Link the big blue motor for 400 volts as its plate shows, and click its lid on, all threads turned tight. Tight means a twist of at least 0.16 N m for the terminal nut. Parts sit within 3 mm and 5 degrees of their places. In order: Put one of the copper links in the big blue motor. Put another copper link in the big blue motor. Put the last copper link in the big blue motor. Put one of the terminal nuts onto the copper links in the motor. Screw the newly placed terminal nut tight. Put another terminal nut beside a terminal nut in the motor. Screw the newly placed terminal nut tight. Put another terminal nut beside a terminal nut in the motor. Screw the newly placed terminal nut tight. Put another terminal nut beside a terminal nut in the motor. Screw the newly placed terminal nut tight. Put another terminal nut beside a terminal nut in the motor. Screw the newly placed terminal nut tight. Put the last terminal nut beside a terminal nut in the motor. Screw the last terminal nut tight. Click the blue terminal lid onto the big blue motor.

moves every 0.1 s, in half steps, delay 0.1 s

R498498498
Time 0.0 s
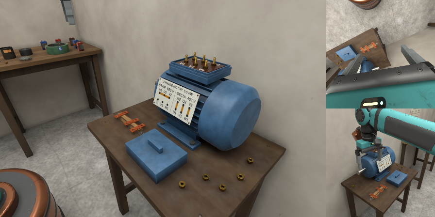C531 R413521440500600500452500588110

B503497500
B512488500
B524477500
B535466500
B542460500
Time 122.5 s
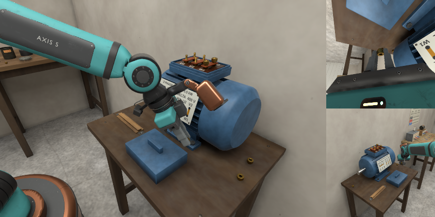C531 R517587352550587495509500600018

R516356584500448498500
R515358586500446500500
R515360587502444500500
R516364592502446500500
R520374603502448498500
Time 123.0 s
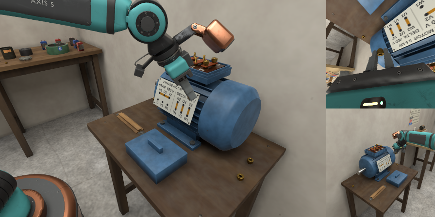C531 R521560369548587513473501596018

R521388614502452498500
R526408631502456498500
R528428640502460500500
R529454644502470500500
R527474635500478500500
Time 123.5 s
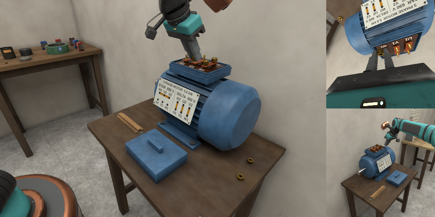C531 R526540393542586528444500583018

R520500601
R512518564
R504522530
R500514510
hold
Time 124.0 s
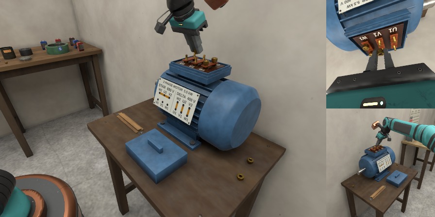C531 R529541409540586531439500579018

hold
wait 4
R498500500
R498504500502500500500
R498510500
R498512500
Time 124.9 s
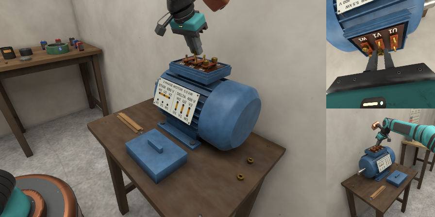C531 R529542409540586531439500579018

R496512501
R496512501
R496512501
R498514500
R498514500
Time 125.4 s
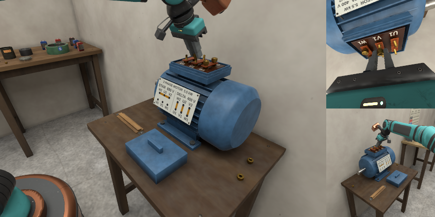C531 R529545409540586531439499579018

R498512500
R498508500
hold
hold
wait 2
R498500500500500500513
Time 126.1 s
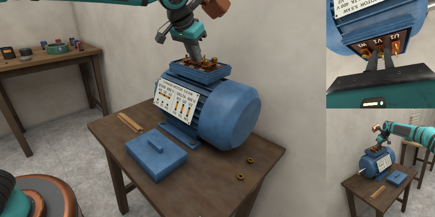C531 R529547409540586531439499579018

hold
hold
hold
R498496502495492503500
R498496502487474513500
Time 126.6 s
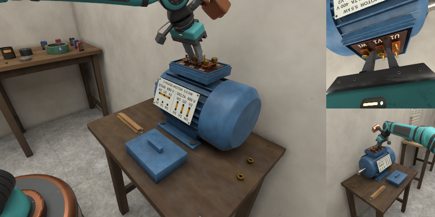C531 R529548409540586531439499579031

R498498502474450523500
R498498502465426529500
R496500499459404526500
R494498499456388523500
R494498499453378516500
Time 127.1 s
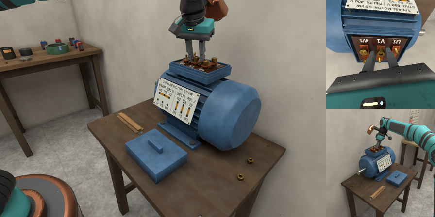C531 R529548409515596524412502547031

R494498499453372510500
R496498499459368501500
R497496497472364498500
R496496499486360497500
R496496499494360499500
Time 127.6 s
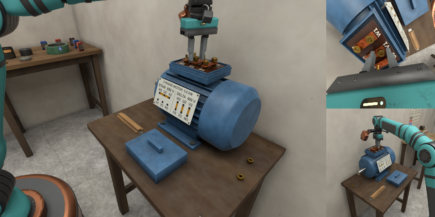C531 R529548409500600502408501461031

R498498500498358500500
R498498500500358500500
R498498500500398500500
R498498500500482500500
R498498502500566500469
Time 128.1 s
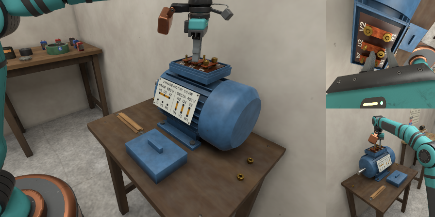C531 R529548409500600501473501404031

R498496502500620500500
R498498502500642500500
R498498502500648500500
R498498502500650500500
R499498504500648500500
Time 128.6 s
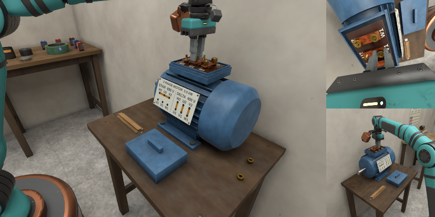C531 R529548409500600500412500452019

R499498504500648500500
R499498504500648498500
R499498504500648498500
R499498504500648498500
R499498504500648498500
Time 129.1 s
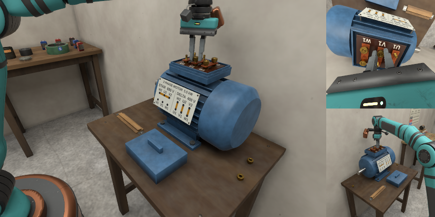C531 R528548409499600500413499549019

R502498502500648498500
R502498502500648498500
R502498502500650498500
R502498502498650498500
R502498502498650498500
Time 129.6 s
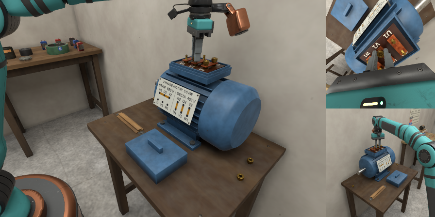C531 R528548409499600501496499600019

R502498502498648500500
R502498502500648500500
R500498502500648500500
R500498502500648500500
R500498502500648500500
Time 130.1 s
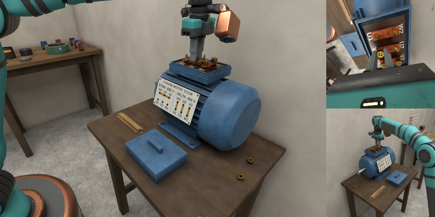C531 R528548409500600501583500556019

R500498500500648500500
R500498500500648500500
R500498500500648500500
R500498500500642500500
R500498502500604500500
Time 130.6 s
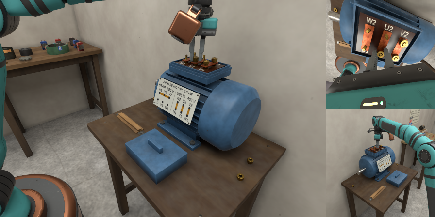C531 R529548409500600501591500460019

R500498502500560500500
hold
hold
hold
hold
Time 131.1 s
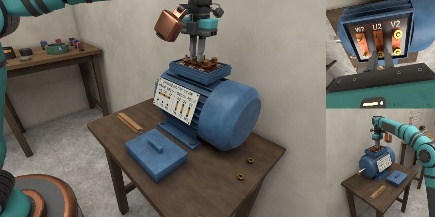C531 R529548409500600500571500430019

R498498500
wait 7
R498498502500454500510
R498496502500410500509
R498496502500370500500
R498496500500358500500
R498496500500354500500
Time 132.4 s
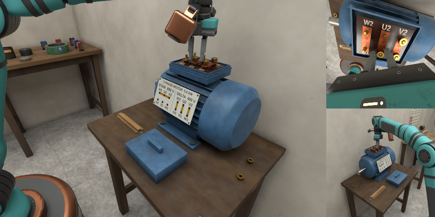C531 R529548409500600500595500469028

R498498500500352498500
R498498502500352498500
R498498500500352498500
R498496500500354498500
R498496500500354498500
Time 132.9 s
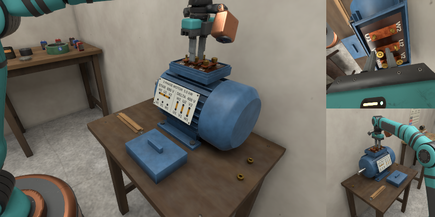C531 R529548409500600500576500565028

R498496500500354498500
R496496501500352498500
R496498501500352498500
R498498502500352500500
R498498500500354500500
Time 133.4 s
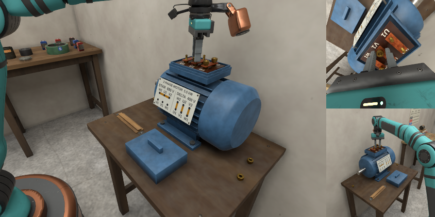C531 R529548409500600500485500599028

R498498500500354500500
R498498500500354500500
R496496499500352500500
R498496500500352500500
R498498500502352500500
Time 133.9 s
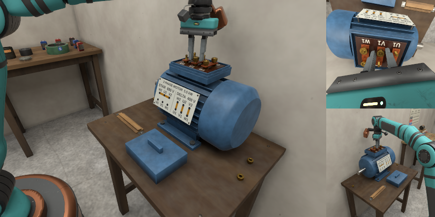C531 R529548409500600500408500540028

R498498500502354500500
R498498500502354500500
R498496500500354500500
R498496500500352500500
R498498500500352500500
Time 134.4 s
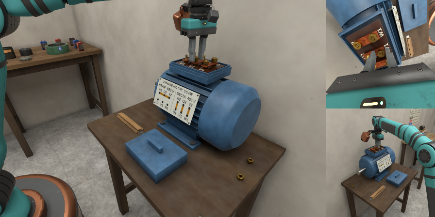C531 R529548409500600500418500443028

R498498502500354500500
R498498502500410500500
R498498502500496500500
R498498500500580500472
R498498500500626500500
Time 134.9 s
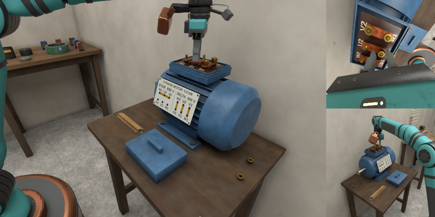C531 R529548409500600501466501406028

R496496499500644500500
R497496503500648500500
R497496503500648500500
R499496504500648500500
R499498504500648500500
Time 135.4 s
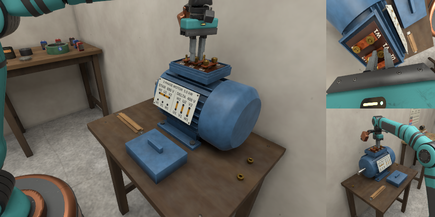C531 R529548408500600500403500475019

R499498504500648498500
R499498504500648498500
R500498502500648498500
R500498502500648498500
R500498502500646498500
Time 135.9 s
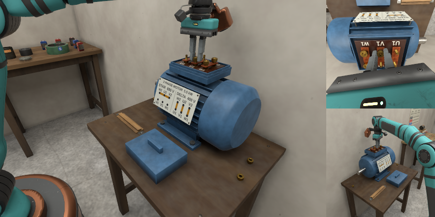C531 R529548409499600500428499569018

R500498502500646498500
R500498502500648500500
R500498502500648500500
R500498502500648500500
R500498502498648500500
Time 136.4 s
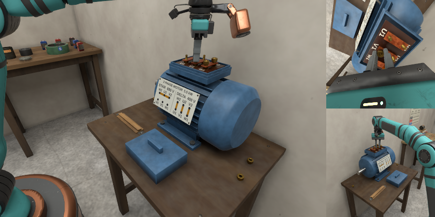C531 R529548409500600501521499598018

R500498502498648500500
R500498502498648500500
R500498502500648500500
R500498502500648500500
R500498502500648500500
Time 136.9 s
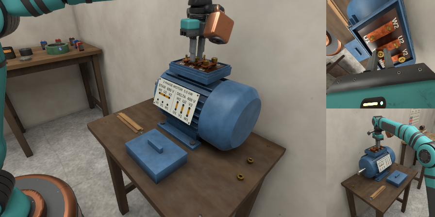C531 R529549409500600500594500534018

R500498502500646500500
R499498504500646500500
R499498504500634500500
R500498502500594500500
hold
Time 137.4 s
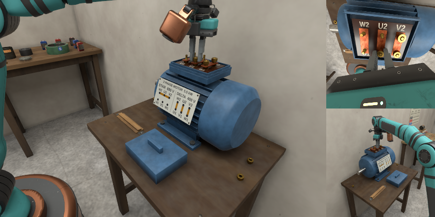C531 R529549409500600500580500441018

hold
hold
hold
R498498500500500500500
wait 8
R500496502502456498510
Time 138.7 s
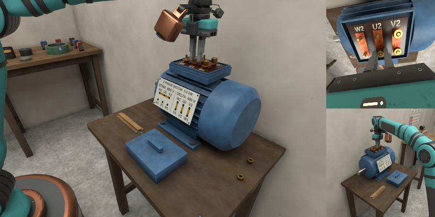C531 R528549409499600500572500430018

R500496502502410498500
R500496502502370498500
R498498502500356500500
R498498502500354500500
R498498502500354498500
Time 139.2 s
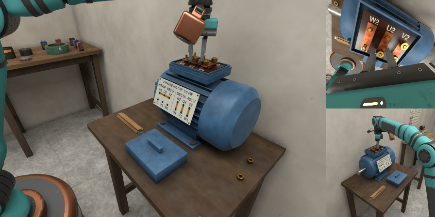C531 R529549409500600500599500489028

R498496500500354498500
R498496500500352498500
R498496500500352498500
R498498500500352498500
R498498500500354498500
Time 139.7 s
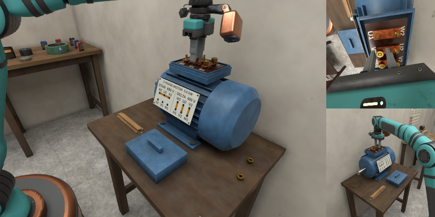C531 R529549409499600500562500579028

R496496499500354498500
R496496499500354498500
R496498501500352498500
R498498500500352500500
R498498502500352500500
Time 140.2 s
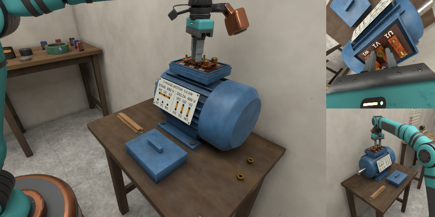C531 R529548409500600500466500594028

R498498500500352500500
R498498500500354500500
R498496500500354500500
R498496500500354500500
R498498502502352500500
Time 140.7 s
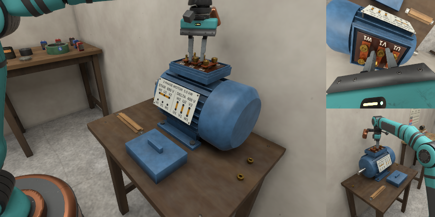C531 R529549409500600500402500521028

R498498500502352500500
R498498500500352500500
R498498500500354500500
R498496500500354500500
R496496501500354500500
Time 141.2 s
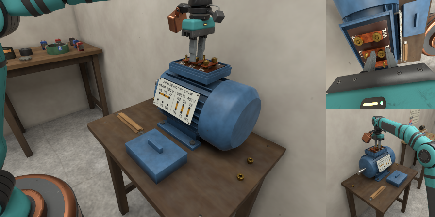C531 R529549409500600500431501428028

R498496500500408500500
R498498500500496500500
R498498500500580500472
R498498500500628502500
R496498501500644500500
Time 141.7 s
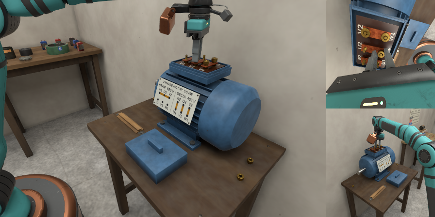C531 R529549409500600501451500413019

R497498503500648500500
R497498503500648500500
R499498504500648500500
R499498504500648500500
R499498504500648498500
